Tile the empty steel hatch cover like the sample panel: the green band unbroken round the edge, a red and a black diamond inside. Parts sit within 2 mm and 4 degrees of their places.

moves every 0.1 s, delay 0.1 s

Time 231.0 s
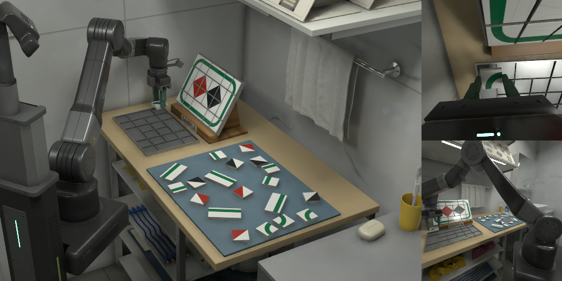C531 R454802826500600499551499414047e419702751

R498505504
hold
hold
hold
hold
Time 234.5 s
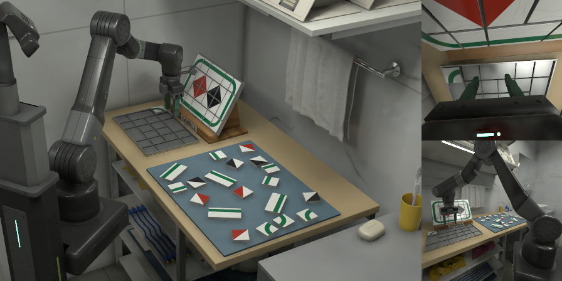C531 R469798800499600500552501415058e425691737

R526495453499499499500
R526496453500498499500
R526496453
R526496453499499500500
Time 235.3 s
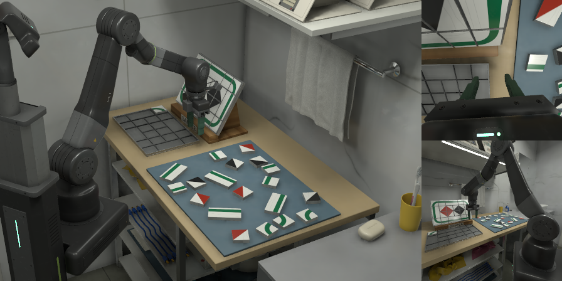C531 R495795759499600500556501417058e436681714

R526498453499499499500
R525498453
R525498453500498500500
R526498453
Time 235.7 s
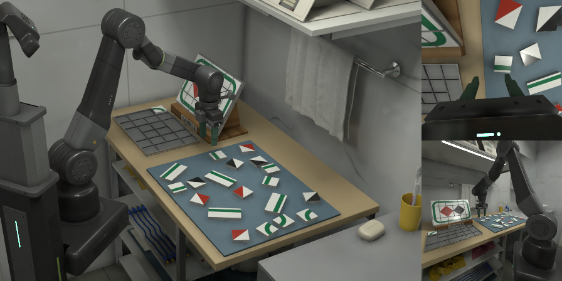C531 R505794741500600500557500418058e439680708

R526499453
R525499453499499499500
R525499453499498499500
R526499453
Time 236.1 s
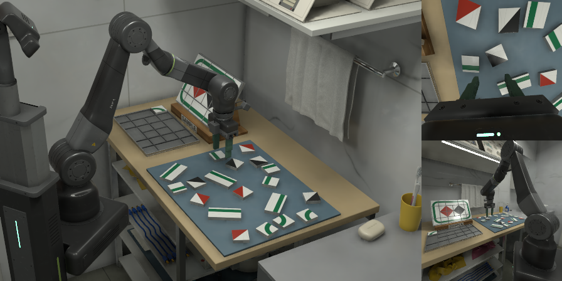C531 R518794719500600500559500419058e447680698

R526500453500499500500
R525500453500498500500
R525500454
R525500454499499499500
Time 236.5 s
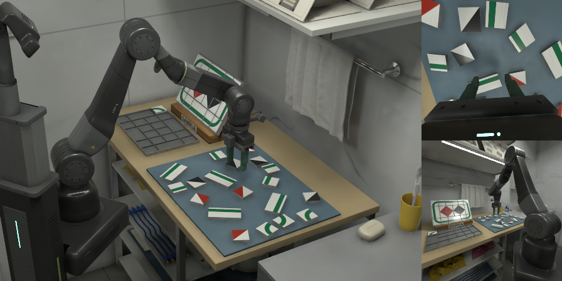C531 R530794699500600500561501421058e455682691

R525501453499499499500
R525501453
R526501453500498500500
R526501454
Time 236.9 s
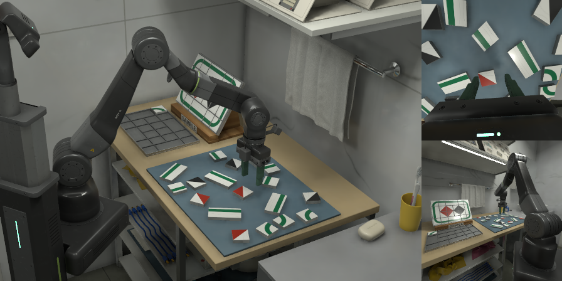C531 R542795679500600500563500422058e464687683

R525503454
R525503454499499499500
R525504455499498499500
R523505458
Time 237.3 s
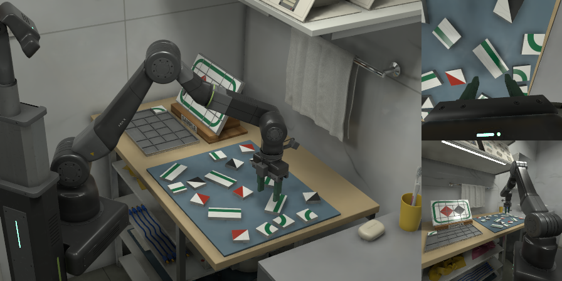C531 R554797660500600500564500423058e473694674

R520506464500499500500
R516507471
R510508480
R505507488
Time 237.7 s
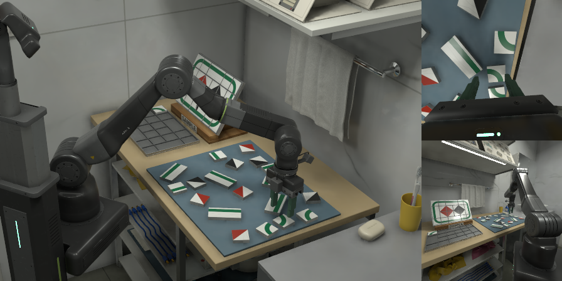C531 R561800647499600500565501424058e480701668

R502504495
hold
hold
hold
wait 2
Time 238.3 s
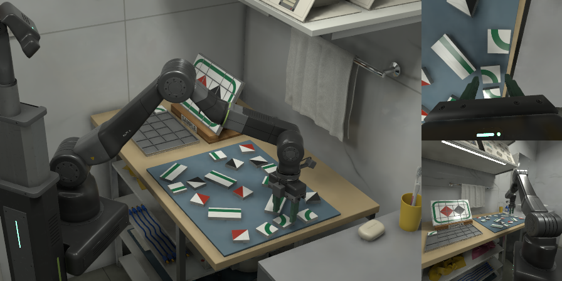C531 R562801646500600500565500424058e481702667

R499499501
hold
R498499501
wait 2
R500505501
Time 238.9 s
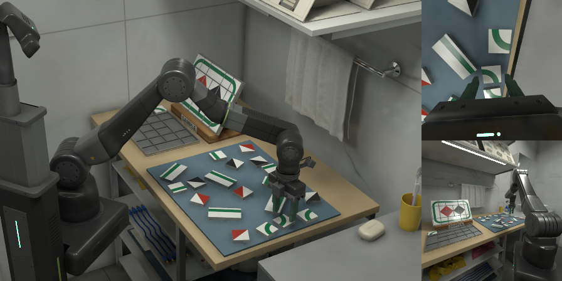C531 R562801646500600500565500424058e481702668

R500509501
R499511501
R499509501
R499507501
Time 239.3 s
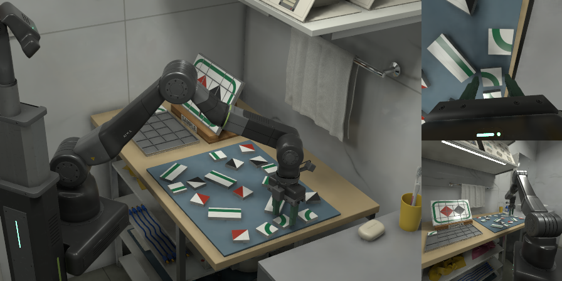C531 R562805646500600500565500424058e482703668

R499505500
hold
hold
hold
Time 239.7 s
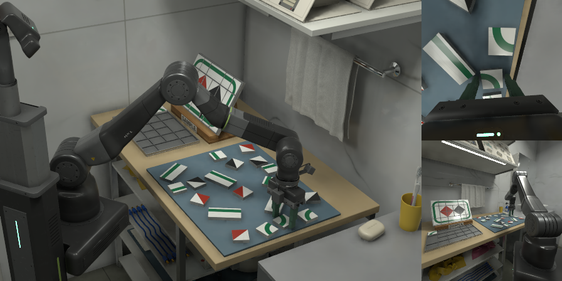C531 R562807646500600500565500424058e483704668

R500499500500500499460
R500499500500500499460
R499499500500500500460
hold
R499499500500500500460
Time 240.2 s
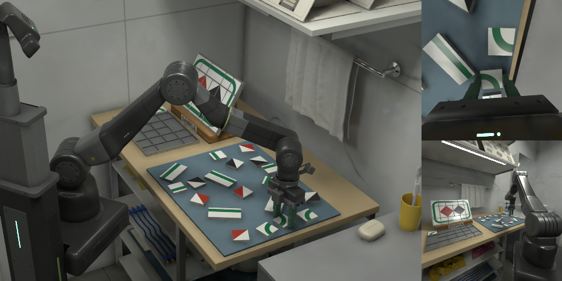C531 R562807646500600500565500424047e483704668

R499499501500500500490
R499495500500500500490
R499487500500500500490
R496481507
R489481518
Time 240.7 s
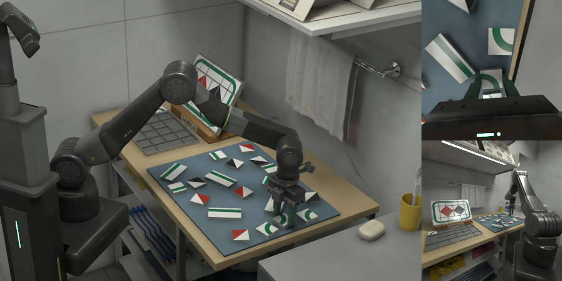C531 R562805646500600500565500424047e482703668

R481484531500501500500
R475488541500502500500
R472491547500502500500
R472493548500502500500
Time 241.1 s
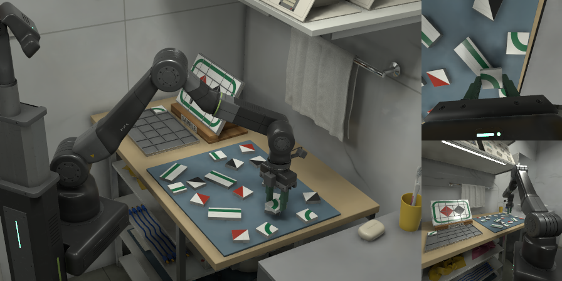C531 R555798658500600500564500423047e474695674

R472494548500502500500
R471496548500502501500
R471496548501502501500
R471497547501502500500
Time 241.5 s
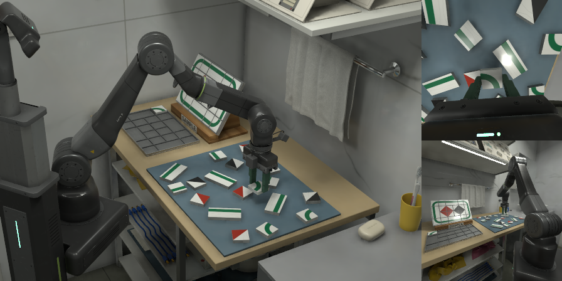C531 R541796681500600499561499421047e462686685

R471497547500502500500
R471498548500502500500
R472499548501502500500
R471499547501502500500
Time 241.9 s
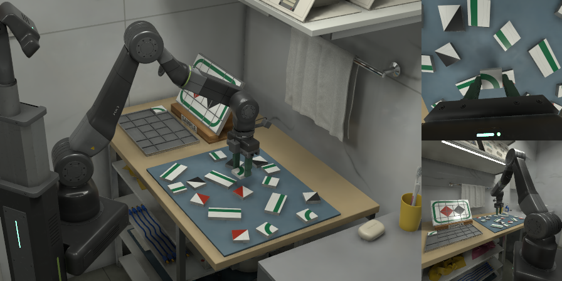C531 R530796699500600499559499419047e455682691

R471499547500502501500
R472499548500502501500
R472500548501502500500
R471500548501502500500
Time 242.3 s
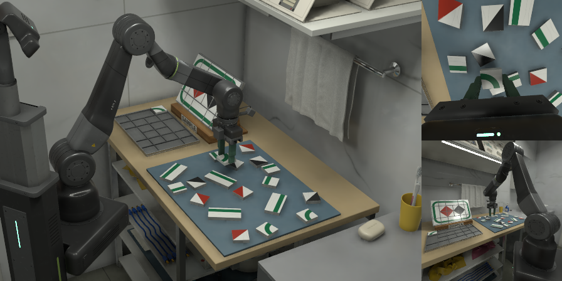C531 R516796722500600499556499417047e445680701

R471501547501502500500
R471502547500502500500
R471502547500502500500
R471503548501502500500
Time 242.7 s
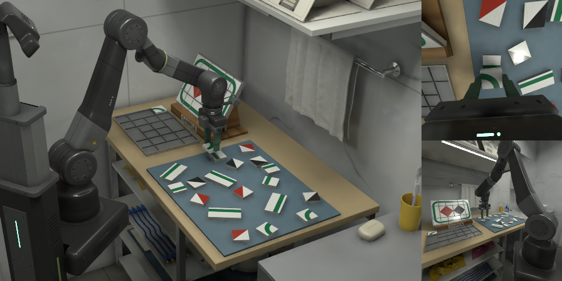C531 R503797742500600499553499415047e439680709

R472504547501502500500
R473505545
R476506540501501501500
R480507533501502501500
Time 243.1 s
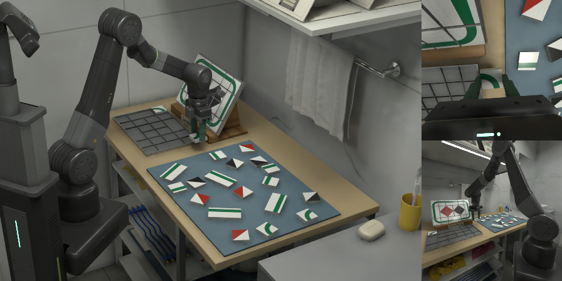C531 R492799761500600499551499414047e435682718

R485508524
R490509515
R495506508
hold
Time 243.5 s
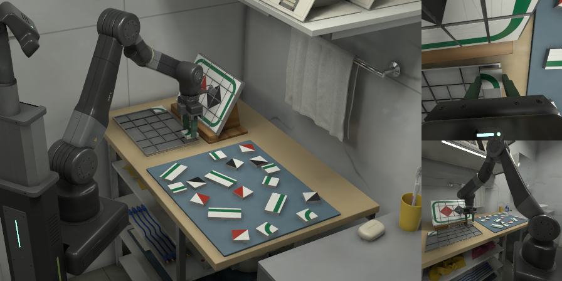C531 R486802770500600500550500413047e434684722

hold
R499499499
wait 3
R500499499
hold
hold
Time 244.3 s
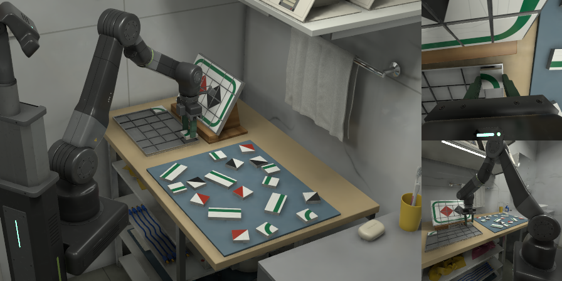C531 R486803771499600500550500413047e434685723

hold
R499502499
R499505499
R499506499
R499506499
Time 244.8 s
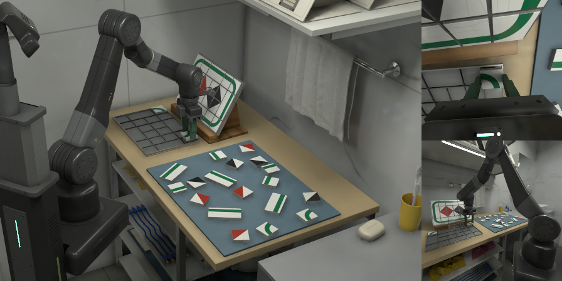C531 R486805771499600500550500413047e435685724

R499505499
R499505499
R500504499
R500503499
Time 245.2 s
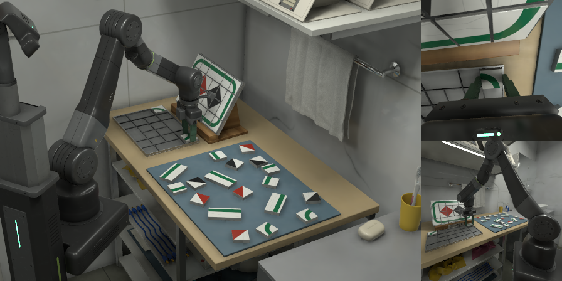C531 R486807771499600500550500413047e435686725

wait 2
R499499500
hold
R499499500500500500511
hold
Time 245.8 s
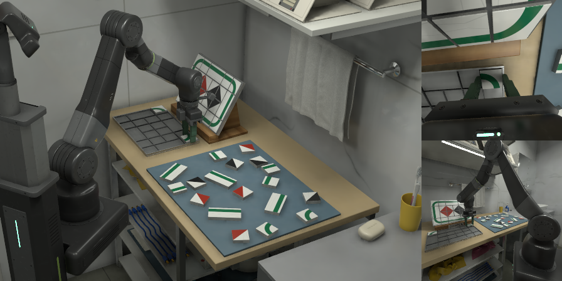C531 R486808771499600500550500413047e436686725

hold
hold
R500498499
R500492499
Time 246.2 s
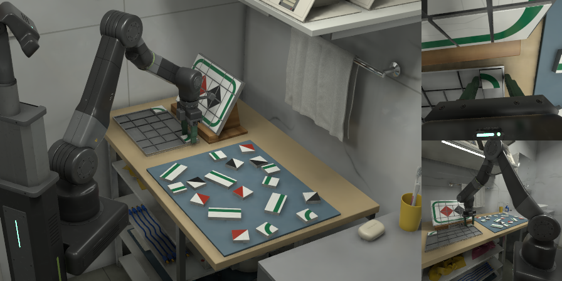C531 R486808771499600500550500413058e436686725

R501485497
R507482488
R516483478
R524486468
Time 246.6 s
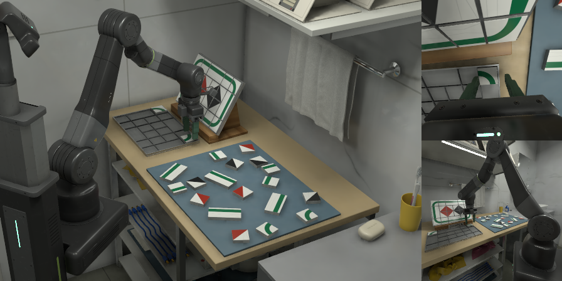C531 R488802768500600500550500413058e435684722

R529489461
R531491458500499499500
R531493458
R531494458499499500500
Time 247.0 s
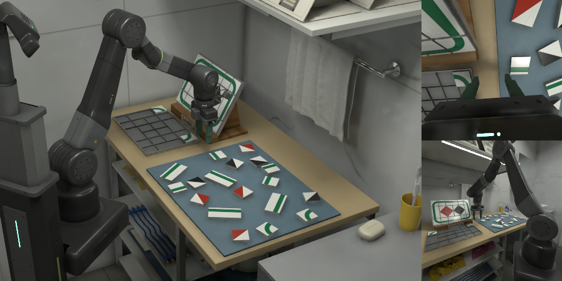C531 R503797750500600500551500414058e441682712

R531495458499499500500
R531496458
R532496458
R531497458500499499500
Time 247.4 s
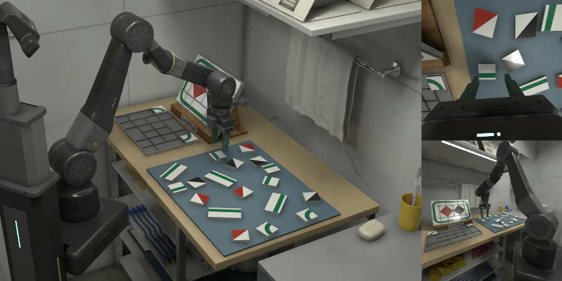C531 R517796732499600500552500414058e448682705

R531497458
R531497458
R531498458
R531499458499499500500
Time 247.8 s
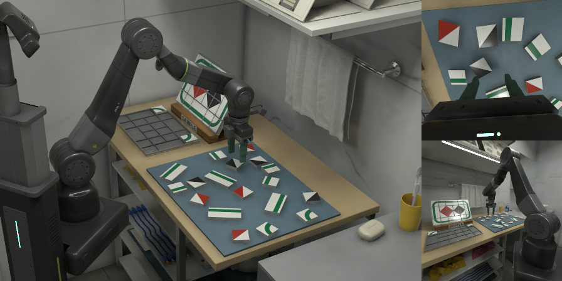C531 R531795714500600500552500415058e456685698

R531499458
R531499459500499499500
R531500458
R531500458
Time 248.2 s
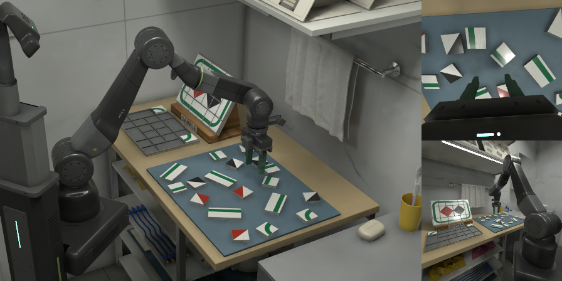C531 R545795697500600500554500416058e465690691

R531501458
R531501458499499500500
R531502458
R531503459500499499500
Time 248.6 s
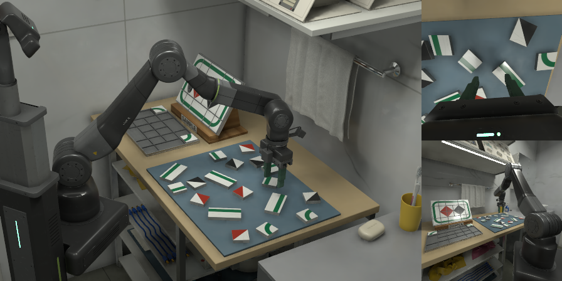C531 R560796679500600500555500416058e476698684

R531504459
R530504460
R528506462500499500500
R524507467
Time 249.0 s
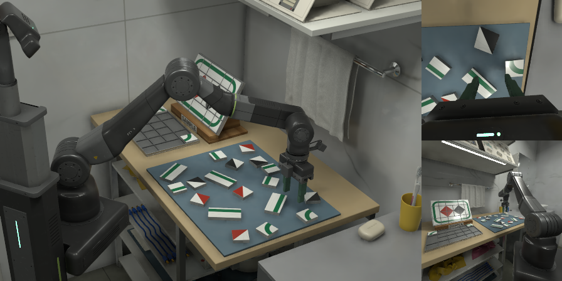C531 R573798662500600500556500417058e487709676

R519508474
R512508483
R506509490
R502509496
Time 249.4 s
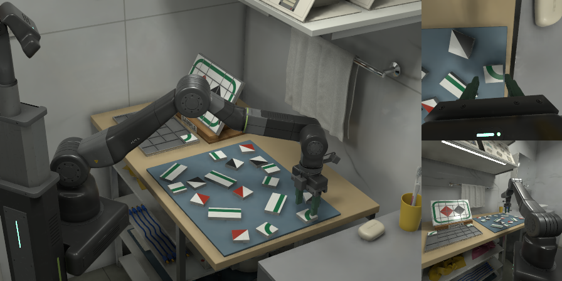C531 R580802654500600500556501417058e492717671

R500509499
R499508500
R499507500
R499505501
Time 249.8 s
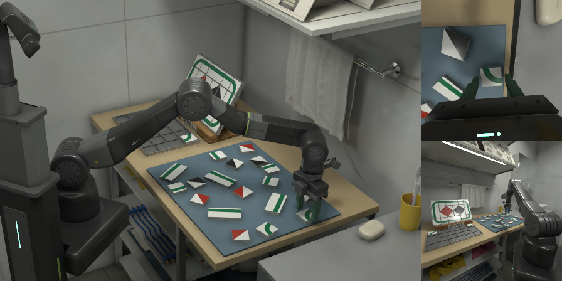C531 R580806654500600500556500417058e493718671

R499503501
R499501500
R499500500
hold
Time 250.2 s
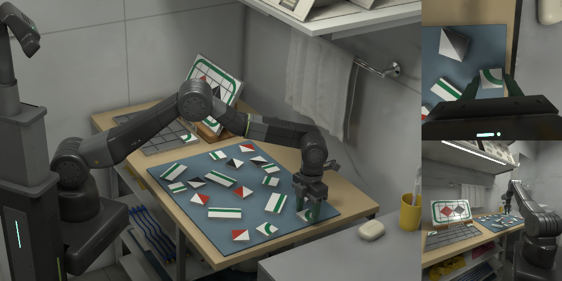C531 R580807654500600500556500417058e493719671

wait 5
R499499500500500499460
R499499500500500499460
R499499500500500500460
hold
